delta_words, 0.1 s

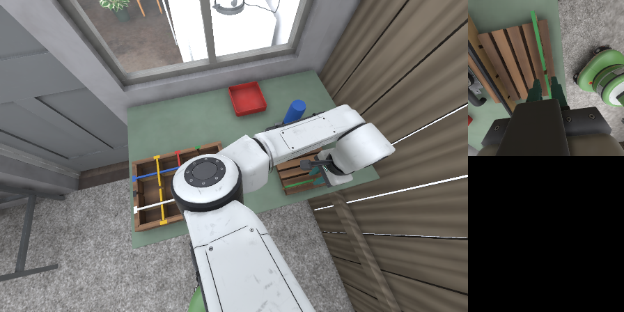R 271 549 153, 0 100 0, 24 0 -97, 22. Base. Head 27 67. Camera 643, 0 92 38, 100 0 0

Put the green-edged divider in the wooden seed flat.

R right 11 down 6 away 2 tipaway 0 B500500500 E499500
